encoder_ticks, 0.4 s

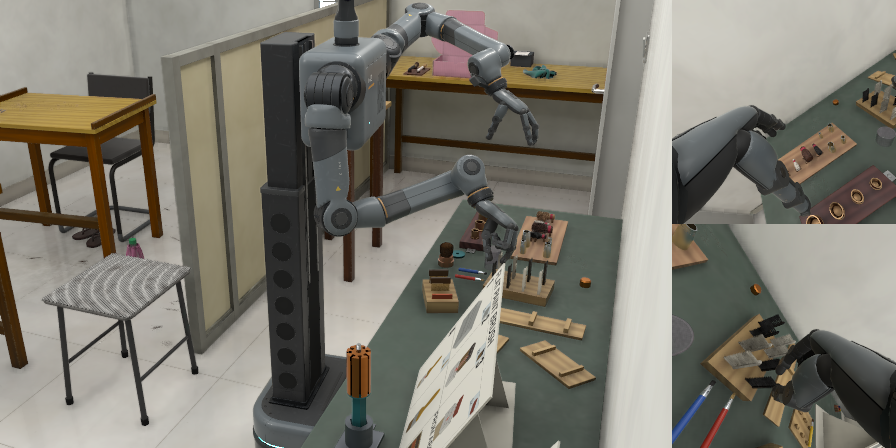R joints 1 13 -34 109 -31 -90 35, 484 -196 96, -7 -41 -91, 98 -18 0, 6, tips 17 30 123, 25 62 125, 6 44 75, -13 40 67. L joints 60 100 -63 126 -99 43 -137, 472 192 284, -3 -16 -99, -98 18 0, 96, tips 17 13 122, 29 -106 123, 6 -107 125, -18 -107 121. Torso joints 719. Base. Camera 583 -1856 885, -27 88 -39, 96 29 -1
2054,2195,1661,3289,1696,1029,2442,6,17,30,123,25,62,125,6,44,75,-13,40,67,2729,3190,1328,3487,923,2534,489,96,17,13,122,29,-106,123,6,-107,125,-18,-107,121,719,0,0,2048

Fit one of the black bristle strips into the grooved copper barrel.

2046,2197,1658,3271,1692,1051,2457,6,16,30,123,24,62,124,6,44,75,-13,40,67,2730,3190,1329,3487,922,2534,489,96,17,13,122,29,-106,124,6,-107,125,-18,-107,121,719,0,0,2048
